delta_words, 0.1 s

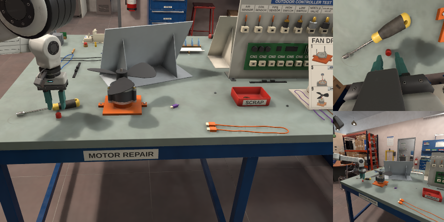R -381 547 944, 1 100 0, 99 -1 10, 36. Base. Camera 1479, 2 51 86, 100 -4 0

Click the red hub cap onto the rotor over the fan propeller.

R down 5 tipaway 0 B500500500
